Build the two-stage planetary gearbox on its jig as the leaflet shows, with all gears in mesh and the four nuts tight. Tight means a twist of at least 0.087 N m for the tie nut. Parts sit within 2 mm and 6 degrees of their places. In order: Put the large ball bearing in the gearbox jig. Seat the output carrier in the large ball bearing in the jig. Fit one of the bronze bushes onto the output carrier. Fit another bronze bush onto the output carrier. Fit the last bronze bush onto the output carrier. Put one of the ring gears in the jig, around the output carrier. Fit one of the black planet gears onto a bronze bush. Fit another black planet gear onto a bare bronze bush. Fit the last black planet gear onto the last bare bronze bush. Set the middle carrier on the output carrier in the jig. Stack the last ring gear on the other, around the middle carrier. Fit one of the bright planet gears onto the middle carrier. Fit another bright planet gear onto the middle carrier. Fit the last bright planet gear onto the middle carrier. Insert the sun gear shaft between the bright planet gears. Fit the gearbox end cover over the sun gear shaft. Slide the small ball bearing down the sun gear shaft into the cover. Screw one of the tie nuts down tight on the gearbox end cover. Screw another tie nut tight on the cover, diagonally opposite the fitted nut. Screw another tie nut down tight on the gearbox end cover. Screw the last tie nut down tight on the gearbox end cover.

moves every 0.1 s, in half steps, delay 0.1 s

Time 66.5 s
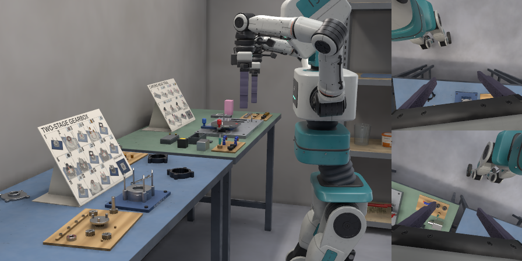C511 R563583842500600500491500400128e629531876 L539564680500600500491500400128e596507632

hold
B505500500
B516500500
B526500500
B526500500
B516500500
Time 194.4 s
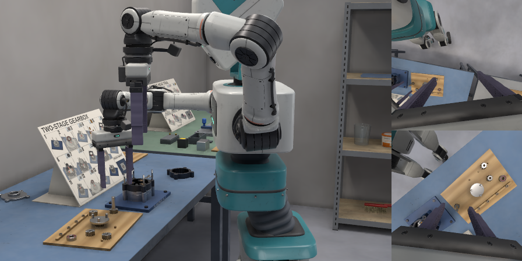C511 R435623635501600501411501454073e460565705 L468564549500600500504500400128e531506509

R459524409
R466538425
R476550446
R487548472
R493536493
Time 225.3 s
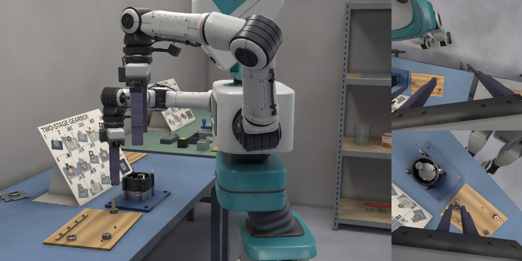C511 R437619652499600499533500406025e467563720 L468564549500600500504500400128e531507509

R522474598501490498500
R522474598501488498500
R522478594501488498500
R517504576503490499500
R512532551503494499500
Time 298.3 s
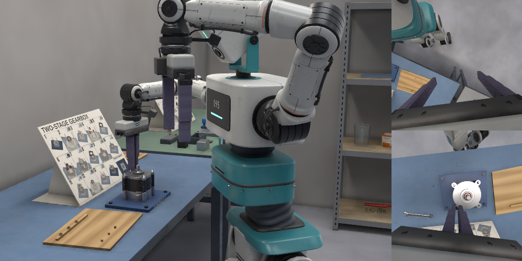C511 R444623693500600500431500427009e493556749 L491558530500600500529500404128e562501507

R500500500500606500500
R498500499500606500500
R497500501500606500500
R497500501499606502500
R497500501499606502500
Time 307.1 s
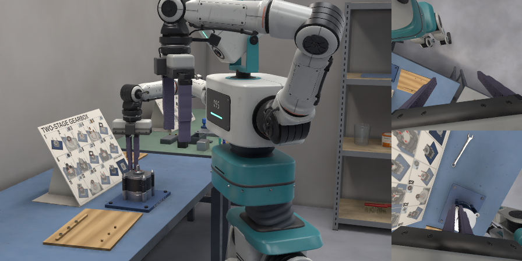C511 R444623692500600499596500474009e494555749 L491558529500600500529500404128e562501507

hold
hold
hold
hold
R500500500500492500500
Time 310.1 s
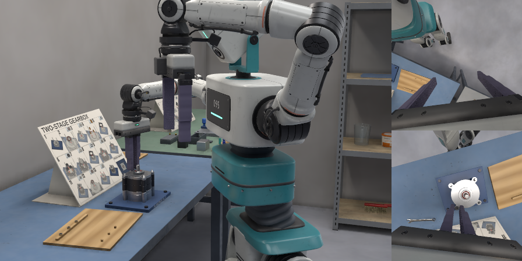C511 R444623693500600500443500417016e494555749 L491558530500600500529500404128e562501507

R500500500500402500500
R500500500500440500500
R500500500500480500500
hold
R500500500502500501484
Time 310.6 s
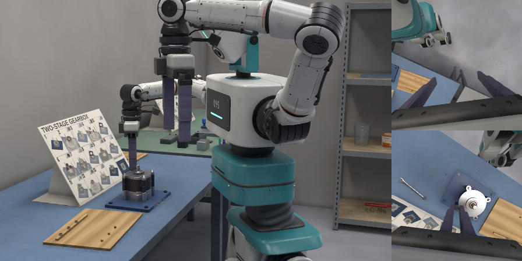C511 R444623693500600500508500400016e494555749 L491558530500600500529500404128e562501507

hold
R500500500500500500500
hold
hold
hold
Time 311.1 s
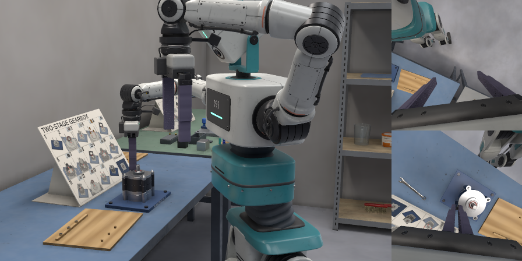C511 R444623692500600500508500400009e494555749 L491558529500600500529500404128e562501507

hold
hold
R499500502500546500500
R499500502500590500500
R499500502500604500500
R500500500500606500500
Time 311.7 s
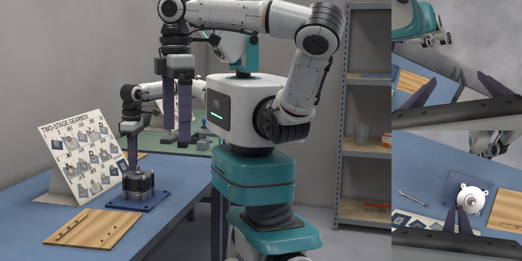C511 R444623692500600500465500406009e493555749 L491558530500600500529500404128e562501507

R500500500500606500500
R500500500500606500500
R500500500500606500500
R498500499500606500500
R498500499499606502500
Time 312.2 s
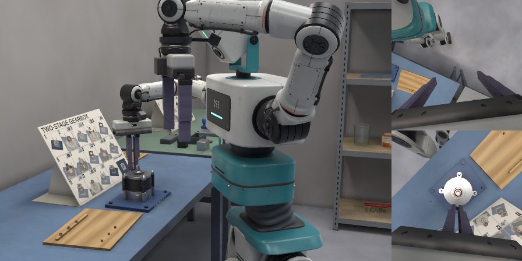C511 R444623693500600500405500470009e493556749 L491558530500600500529500404128e562501507

R498500499499608502500
R498500499499608502500
R497500501500606500500
R497500501500606500500
R497500501499606502500
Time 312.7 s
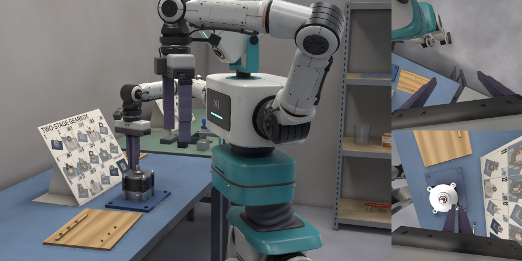C511 R444623693501600500431500573009e493556749 L491558530500600500529500404128e562501507

R496500499501606503500
R496500499502606501500
R497500501500606500500
R496498502499606502500
R496498502502608501500
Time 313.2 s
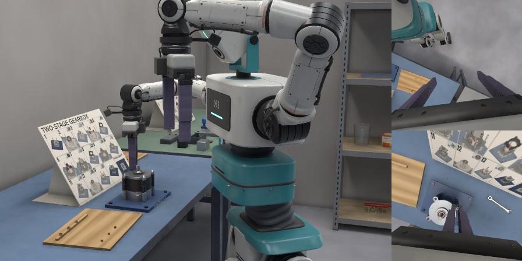C511 R444623692500600499525500597009e494555749 L491558530500600500529500404128e562501507

R496498502502604501500
R496498502502580501500
R496498502502558501500
R496498502502550501500
R496498502499548502500
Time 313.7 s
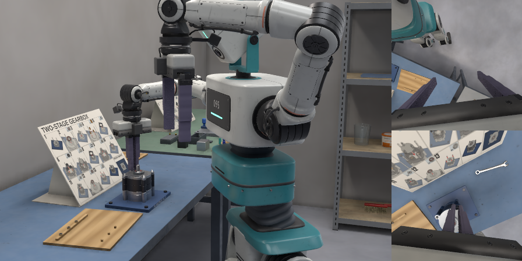C511 R444623692500600500585500552009e493556749 L491558530500600500529500404128e562501507

R496498502499546502500
R499498502502546501500
R499498502502546501500
R498498499500544500500
R498498499500528500500
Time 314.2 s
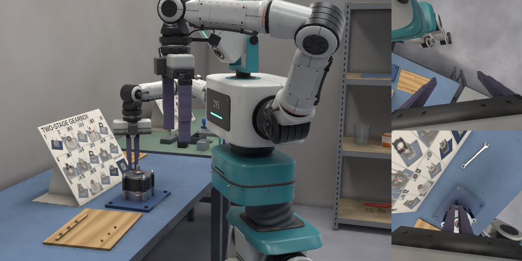C511 R444623693500600500599500516010e494555749 L491558530500600500529500404128e562501507

hold
hold
R498500499499500502510
R498500499499500502507
R498500499500498500500
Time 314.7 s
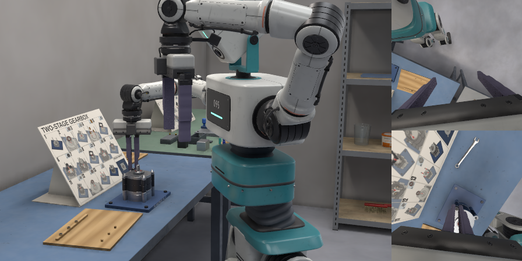C511 R444623693500600500600500503010e494555749 L491558530500600500529500404128e562501507

hold
hold
hold
hold
hold
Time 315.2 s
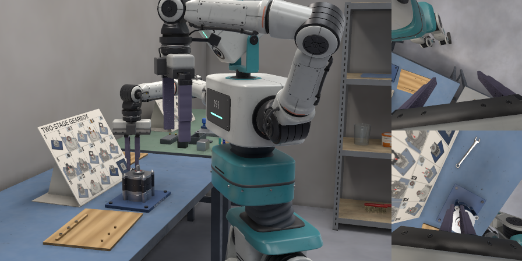C511 R444623693500600500600500504017e493556749 L491558530500600500529500404128e562501507

R500490500
R500476500
R500454500
R502436501
R500428500
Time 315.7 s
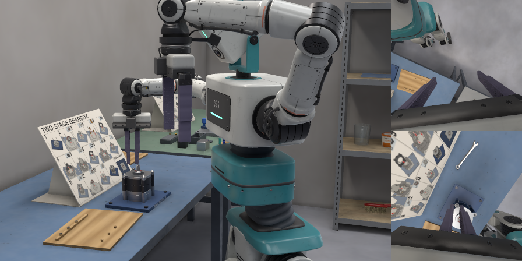C511 R444616693499600500600501504017e493555749 L491558530500600500529500404128e562501507

R500432500500500500508
R502450501
R502470501
R500488500
hold
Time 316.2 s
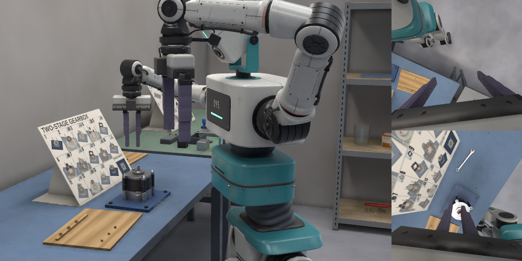C511 R444602693499600500600501504025e489561747 L491558530500600500529500404128e562501507

hold
hold
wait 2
R497502493497500498500
R492508483493500496500e491508496
R487516472491500496500e483512489
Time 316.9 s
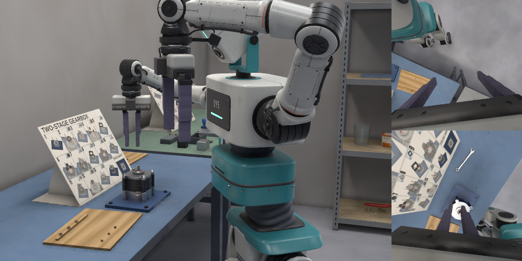C511 R443602692501600498600499504025e487563746 L491558530500600500529500404128e562501507

R483520460487498494500e479522489
R479524448484496492500e468528479
R473524435482496491500e458532470
R471528421482496491500e454528465
R470528411482494491500e446524455
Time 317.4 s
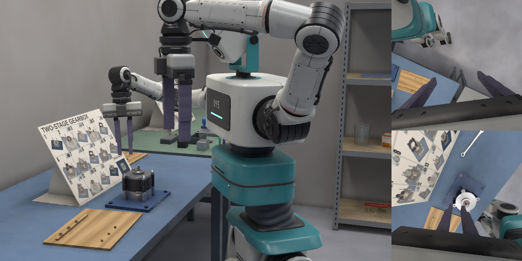C511 R438608680507599486600494506025e480569741 L491558530500600500529500404128e562501507

R470526404484490492500e444514451
R470524399488488492500e437508439
R471522395492488495500e435500431
R471520395497488498500e437488428
R472516400502488501500e441474426
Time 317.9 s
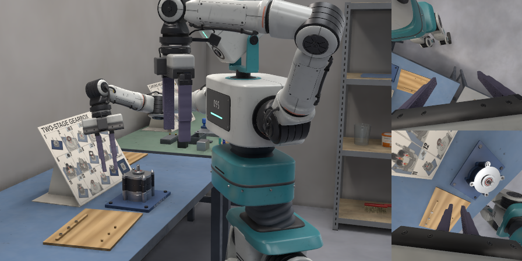C511 R429616650519595476597486518025e459572721 L491558530500600500529500404128e562501507

R473514410507488504500e446468422
R471510421509488508500e456462425
R466508432511490512500e463454428
R465504444513494516500e470450430
R464500457513494516500e477448440
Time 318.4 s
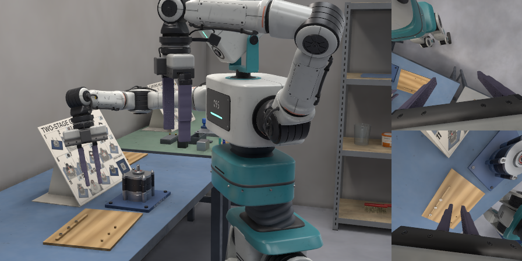C511 R420619628515598486596489528025e447560700 L491558530500600500529500404128e562500507

R463496469513496516500e486452448
R465492477512498515500e490460453
R470492483510498514500e496466466
R476492489507498512500e498472475
R484494495504498508500e500480486
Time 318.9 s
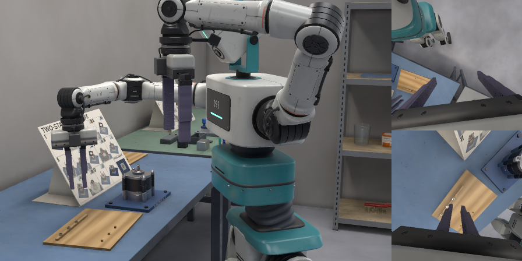C511 R411618621503600498595498530025e444550688 L491558529500600500529500404128e562501507

R492498497
hold
hold
hold
hold
R502512501
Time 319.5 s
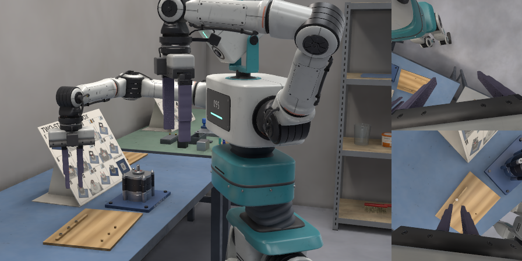C511 R409617621500600500595500531025e444549687 L491558530500600500529500404128e562501507

R502526501
R500548500
R500566500
R501576498
R500572500
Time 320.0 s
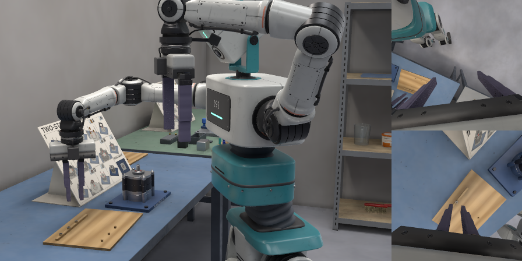C511 R410629621501600500595500530025e444553687 L491558530500600500529500404128e562501507

R500554500
R500532500
R500514500
hold
R500500500
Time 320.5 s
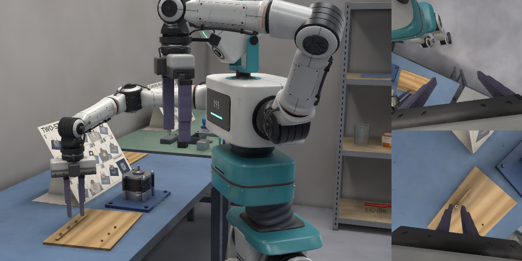C511 R410639621500600500595500530025e444559687 L491558530500600500529500404128e562501507

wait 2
R500506500
R500512500
R500518500
R500520500501500503500
R500516500
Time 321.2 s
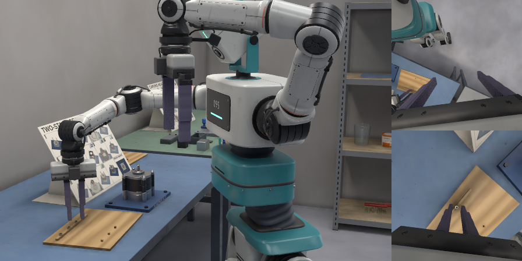C511 R410642621500600500595500531025e444560686 L491558530500600500529500404128e562501507

R500512500500500500500
hold
hold
R500500500500500500475
hold
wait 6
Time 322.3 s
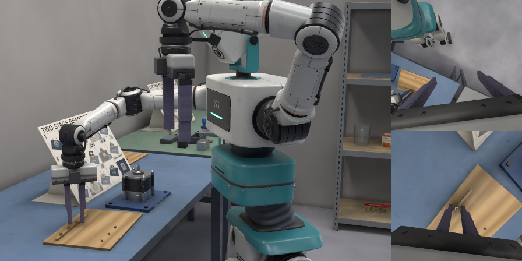C511 R410645621500600500595500531025e444562686 L491558530500600500529500404128e562501507

hold
hold
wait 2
R500490500
R500476500
R504456505500498500500
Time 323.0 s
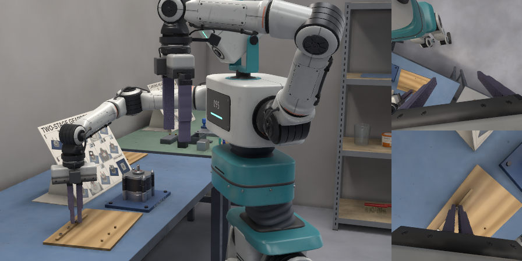C511 R409643621500600500595500531009e444561686 L491558530500600500529500404128e562501507

R513444513500496500500
R535448537500484500500
R555460562501472498500
R566468574501466498500
R571470578501466498500
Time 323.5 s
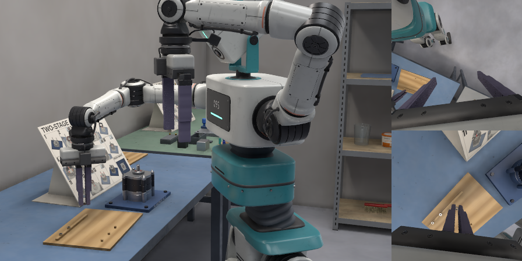C511 R419630630499600500590501545009e448554703 L491558530500600500529500404128e562501507

R571470578501466498500
R571470578502464497500e543486581
R571470578502464497500e550486581
R571472578501466498500e559490582
R571472578501466498500
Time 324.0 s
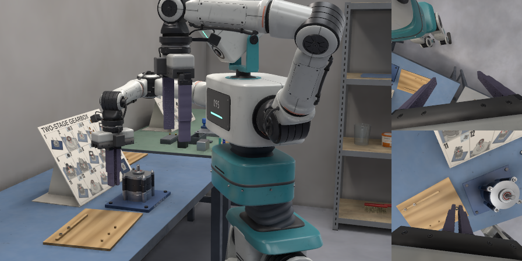C511 R436623649499600500572501569009e458551722 L491558530500600500529500404128e562501507

R569472577502466497500
R564480571502470497500
R554490559501474498500
R534508536501484498500
R513522513501486498500
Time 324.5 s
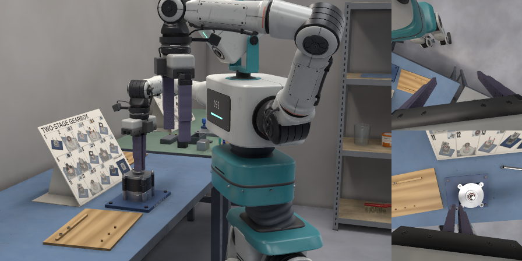C511 R455617669499600499548501588009e479553742 L491558530500600500529500404128e562501507

R502518501501456498500
R498506499502420501500
R500500500502404501500
R500500500500402500500
R500500500500402500500e503492499
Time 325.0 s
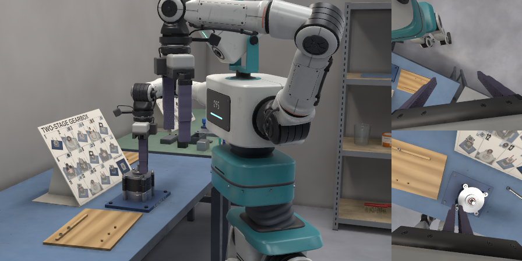C511 R456620670499600500498500600009e478554741 L491558530500600500529500404128e562501507

R500500500500402500500
R500498500500400500500
R500500500501400498500
R500500500500402500500
R500500500500402500500
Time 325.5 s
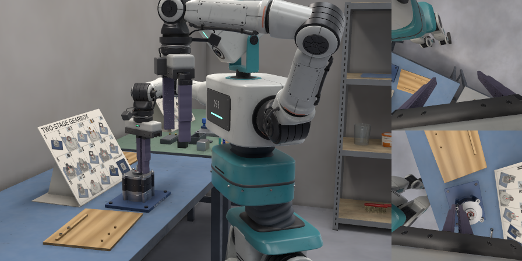C511 R456620670500600500418500557009e478554741 L491558530500600500529500404128e562501507

R500500500500400500500
R500500500500400500500
R500500500500400500500
R500500500502400501500e499492497
R499500502502400501500
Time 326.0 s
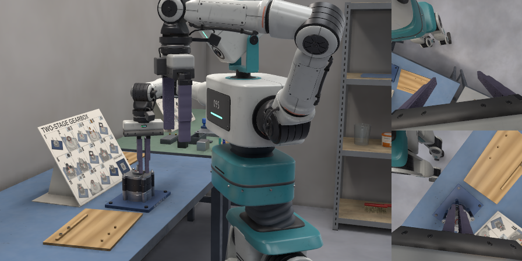C511 R456620670500600499406499467009e479554742 L491558530500600500529500404128e562501507

R500500500501400498500
R500500500501402498500
R500500500500402500500
R500500500500400500500
R500500500500400500500
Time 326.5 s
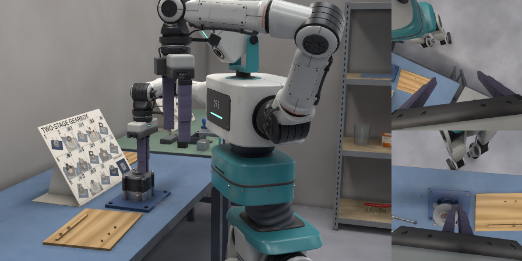C511 R456620670500600500472500404009e479554742 L491558530500600500529500404128e562501507

R500500500502400501500
R500500500502400501500
R500500500500400500500e503494499
R500500500500408500500
R500500500500444500500
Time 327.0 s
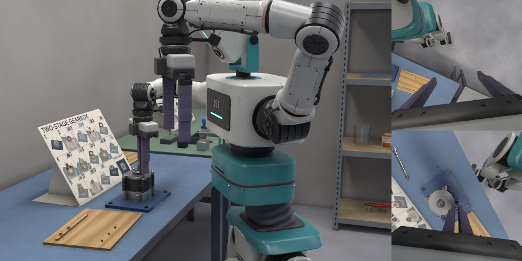C511 R456620670500600500569500427009e479554742 L491558530500600500529500404128e562501507

R502502501500480500500
R500500500
hold
hold
R497504501
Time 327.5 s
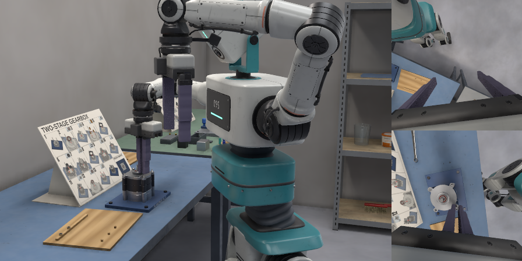C511 R456620670499600500580500440009e479554742 L491558530500600500529500404128e562501507

R497508501
R499508502
R499508502
R500508500
R500506500
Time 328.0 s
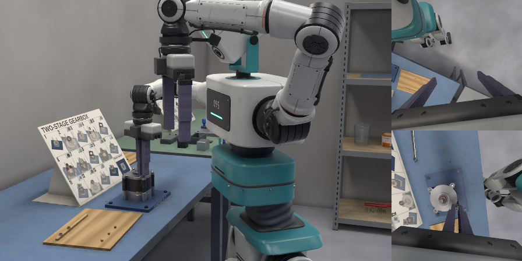C511 R455622670500600500580500440009e479554742 L491558530500600500529500404128e562501507

R500506500
R500506500
hold
hold
R499504502500544500500
R499504502500590500500
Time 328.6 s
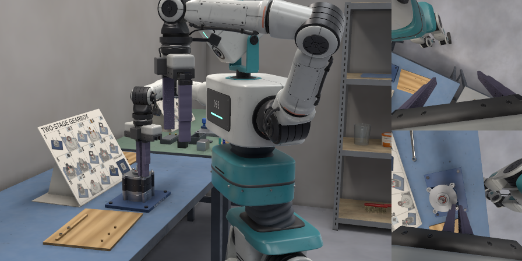C511 R456623670500600500580500440009e479555742 L491558530500600500529500404128e562501507

R499502502500606500500
R499502502500606500500
R499502502500606500500
R499502502500608500500e501494498
R499502502500608500500
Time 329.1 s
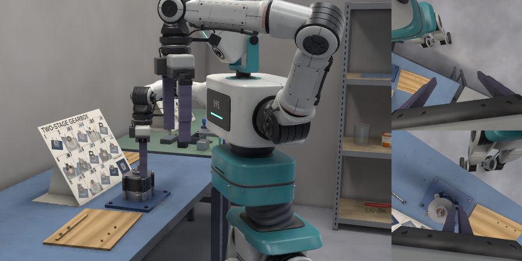C511 R455623670500600500489500401009e479555742 L491558529500600500529500404128e562501507

R499502502500608500500
R499502502500606500500
R499502502500606500500
R499502502500606500500
R499502502500606500500
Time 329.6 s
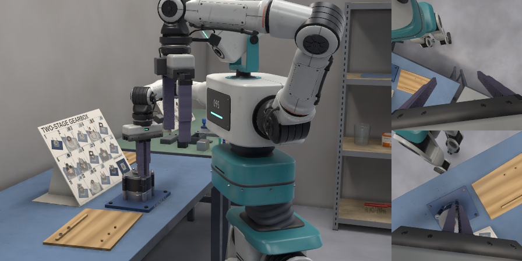C511 R456623670500600500410500457009e479555742 L491558529500600500529500404128e562501507

R499502502500608500500e503496499
R499502502500608500500
R499502502500606500500
R499502502500606500500
R499502502502606501500
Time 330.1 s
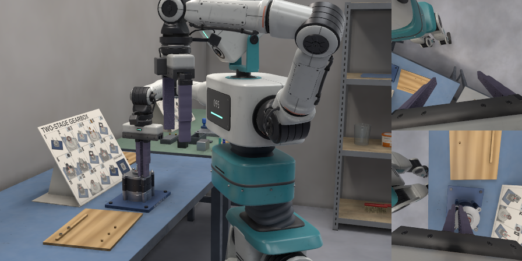C511 R456623670500600500416500554009e479555742 L491558529500600500529500404128e562501507

R499502502502606501500
R499502502500606500500e500494500 Le500502500
R499502502500606500500
R499502502500608500500
R499502502500608500500
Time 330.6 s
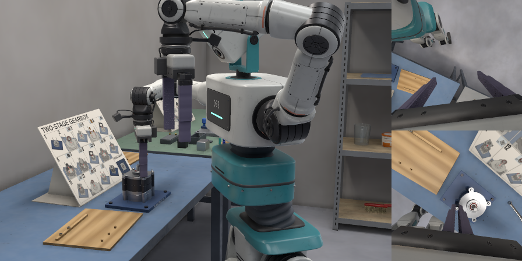C511 R456623670500600500491500600009e479554742 L491558529500600500529500404128e562501507

R499502502502606501500
R499502502502606501500
R499502502500606500500
R499502502500606500500
R499502502500606500500e501494498
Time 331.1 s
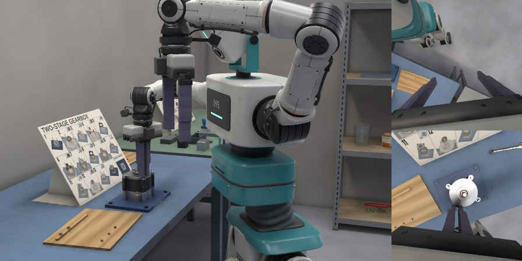C511 R456623670500600500580500560009e479555742 L491558529500600500529500404128e562501507

R499502502500598500510
R499502502500562500507
hold
hold
R500500500500492500500
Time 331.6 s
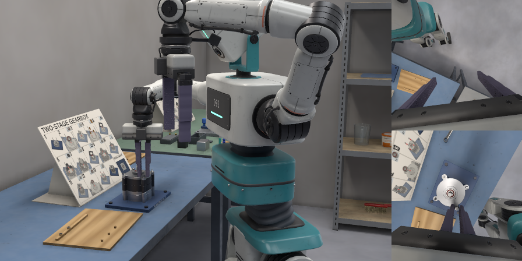C511 R455623670500600500600500497019e479554742 L491558530500600500529500404128e562500507

R501498498500456500500
R500498500502416501500
R500500500502396501500
R500500500500394500500
R500500500500394500500
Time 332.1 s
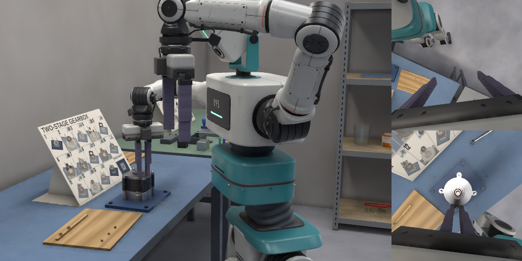C511 R455623670500600500582500557016e479555742 L491558530500600500529500404128e562500507

R500500500500394500500e500494500 Le500502500
R500500500500394500500
R498500499500394500500
R500500500500394500500
R500500500500396500500
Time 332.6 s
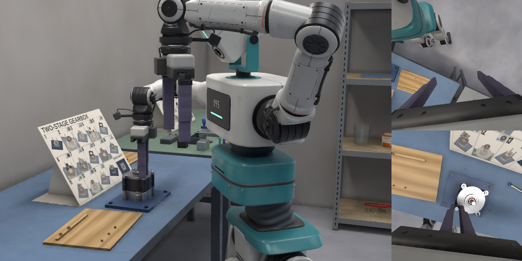C511 R455623670500600500506500600016e479555742 L491558530500600500529500404128e562501507

R500500500500396500500
R500500500500394500500
R500500500500394500500
R500500500500394500500e500494500 Le500502500
R500500500500394500500
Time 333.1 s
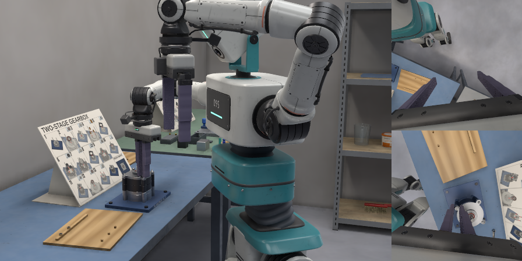C511 R455623670500600500413500550016e479555742 L491558530500600500529500404128e562501507

R500498500500394500500
R500500500500394500500
R500500500500396500500
R500500500500396500500
R500500500501394498500
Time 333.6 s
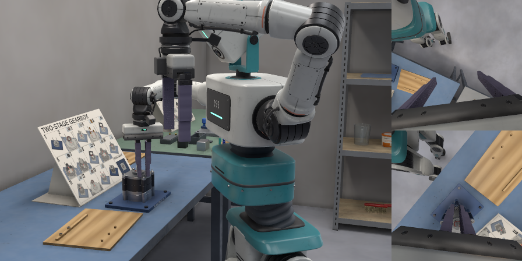C511 R455623670500600500411499454016e479555742 L491558530500600500529500404128e562501507

R500500500502394501500e499496497
R500500500500394500500
R500500500500394500500
R500500500500394500500
R500500500500394500500
